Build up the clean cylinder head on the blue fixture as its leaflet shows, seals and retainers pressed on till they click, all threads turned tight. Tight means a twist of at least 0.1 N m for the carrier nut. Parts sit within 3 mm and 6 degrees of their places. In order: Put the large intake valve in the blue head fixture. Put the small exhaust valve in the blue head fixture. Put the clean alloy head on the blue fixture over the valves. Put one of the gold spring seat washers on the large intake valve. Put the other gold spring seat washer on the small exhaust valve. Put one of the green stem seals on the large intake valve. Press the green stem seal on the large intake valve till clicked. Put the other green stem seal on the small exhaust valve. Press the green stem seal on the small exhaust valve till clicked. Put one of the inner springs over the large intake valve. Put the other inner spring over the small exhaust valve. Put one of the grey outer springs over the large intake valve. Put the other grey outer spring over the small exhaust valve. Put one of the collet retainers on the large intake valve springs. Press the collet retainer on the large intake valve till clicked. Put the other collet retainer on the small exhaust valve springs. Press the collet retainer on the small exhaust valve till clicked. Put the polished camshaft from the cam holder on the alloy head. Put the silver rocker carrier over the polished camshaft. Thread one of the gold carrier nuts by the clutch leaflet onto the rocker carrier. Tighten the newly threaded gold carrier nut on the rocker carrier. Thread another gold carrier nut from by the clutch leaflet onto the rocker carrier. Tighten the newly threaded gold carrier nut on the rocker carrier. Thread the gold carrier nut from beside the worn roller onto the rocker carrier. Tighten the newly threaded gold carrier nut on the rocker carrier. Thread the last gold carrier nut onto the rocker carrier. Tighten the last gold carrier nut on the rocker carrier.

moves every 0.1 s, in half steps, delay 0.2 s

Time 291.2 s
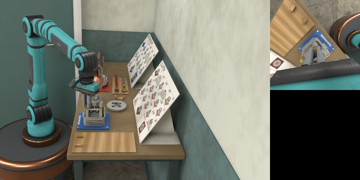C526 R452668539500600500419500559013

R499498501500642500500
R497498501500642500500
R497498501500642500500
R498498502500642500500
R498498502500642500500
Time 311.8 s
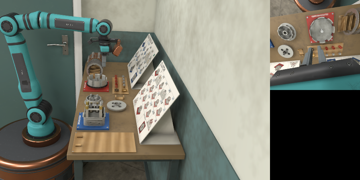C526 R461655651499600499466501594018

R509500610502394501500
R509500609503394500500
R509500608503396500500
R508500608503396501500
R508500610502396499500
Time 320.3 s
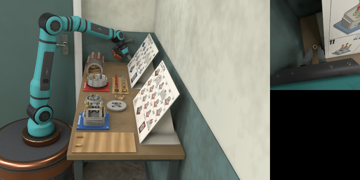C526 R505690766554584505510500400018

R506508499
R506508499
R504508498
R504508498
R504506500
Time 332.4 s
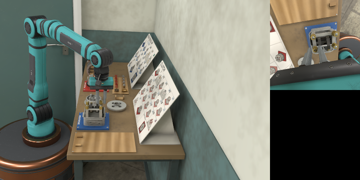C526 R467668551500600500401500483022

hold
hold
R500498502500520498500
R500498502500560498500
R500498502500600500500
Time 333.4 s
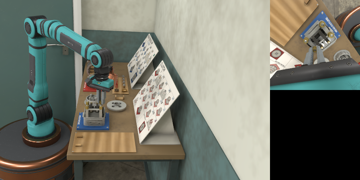C526 R467668551499600500420499560013

R497498503500638500500
R498498503500636500500
R497498503500636500500
R497498504500636500500
R498498504500638500500
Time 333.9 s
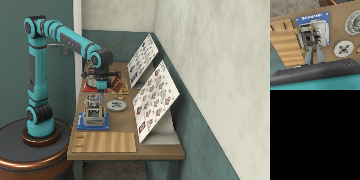C526 R467668551500600500504500600013

R497498505500638500500
R498498505500638500500
R498498504500636500500
R497498506500636500500
R498498506500636500500
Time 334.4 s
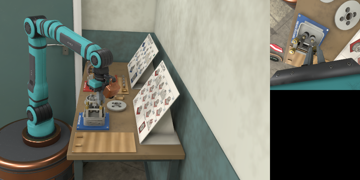C526 R467668550500600500585500553013

R498498506500636500500
R499498506502636500500
R500498506502638500500
R499498506502638500500
R500498506502638499500
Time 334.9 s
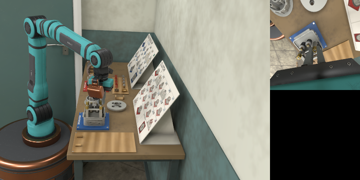C526 R467668550500600500592500461013

R501498504502636499500
R500498506501636499500
R501498506501636498500
R502498505501636498500
R501498504500636498500
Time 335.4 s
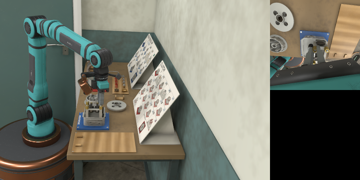C526 R467668551500600500521500402013

R502498504500618500500
R503498504500578500500
hold
hold
hold
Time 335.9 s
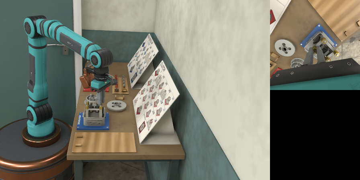C526 R467668551499600500451499413013

hold
R498498501500500500500
hold
hold
hold
R498498501500500500500
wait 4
R498498501500500500500
hold
hold
hold
R498498501500500500510
R498498501500500500509
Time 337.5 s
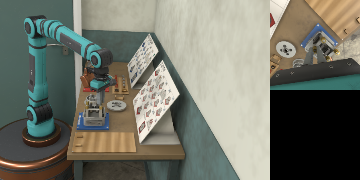C526 R467668551499600500449499414013

hold
R497496502
R497496502499484498500
R499496503501450497500
R499496503501416497500
R502498504500390500500
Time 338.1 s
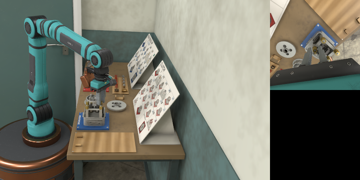C526 R467668551500600500452500412022

R499498503500372500500
R498498502500360500500
R498496502500354500500
R498496502500354500500
R497496501500354500500
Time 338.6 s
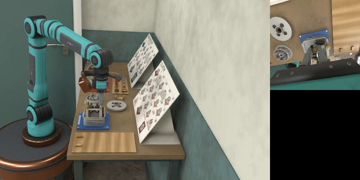C526 R467668551500600500532500405022

R496496502500354500500
R497498503499352499500
R497498502499352498500
R497498503499352498500
R498496500500354500500
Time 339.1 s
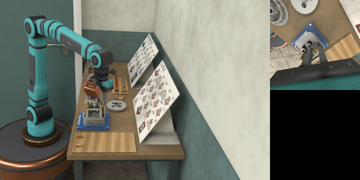C526 R467668551500600500598500479022

R498496502500354500500
R497496501500354500500
R497498501501352498500
R496498502501352498500
R498498501502352499500
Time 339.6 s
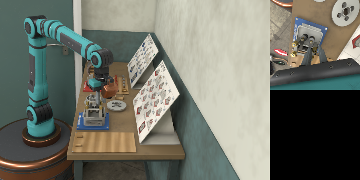C526 R467668551499600500568501573022

R496496502500354500500
R498496500500354500500
R496496502500354500500
R498498502500352500500
R497498501500352500500
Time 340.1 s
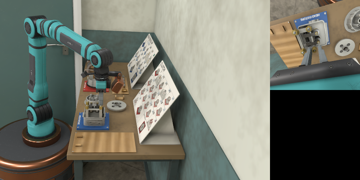C526 R467668551500600500471500596022

R497498501500352500500
R499496501500354500500
R498496501500378500500
R498496501500422500500
hold
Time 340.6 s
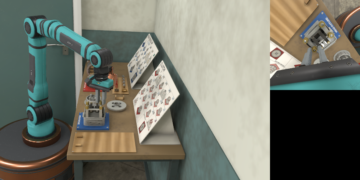C526 R467668551500600499403500524022

hold
R498498502
R498498502500500500500
hold
R498498502500500500478
hold
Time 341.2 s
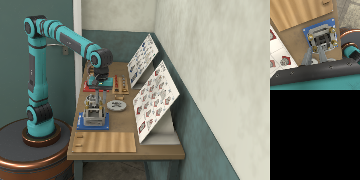C526 R467668551500600500400500500022

hold
hold
R496496502500508500500
R496496502500544500500
R496496502500588500500
R496496502500622500500
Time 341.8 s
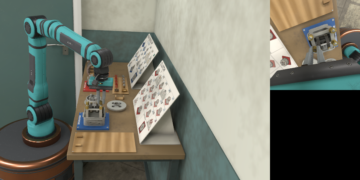C526 R467668551500600500400500502013

R496496503500638500500
R496496501500642500500
R495496503500644500500
R494496503500644500500
R495496504500644500500
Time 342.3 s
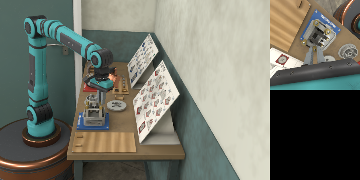C526 R467668551500600500435500576013

R494496504500644500500
R493496505500644500500
R494496504500644500500
R493496506500644500500
R494496507500644500500
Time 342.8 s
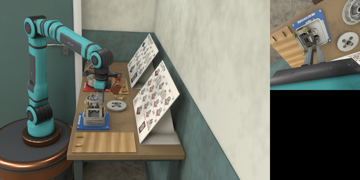C526 R467668550500600500530500595013

R495496506501644502500
R494496506501644501500
R496496507502644501500
R495496507502644501500
R497496508502644500500
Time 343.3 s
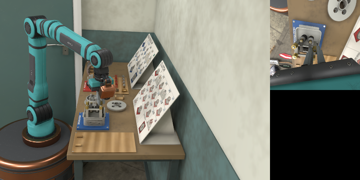C526 R467668550500600500597500526013

R496496508502644500500
R498496507502644500500
R497496508502644499500
R498496507502644499500
R499496507501644498500
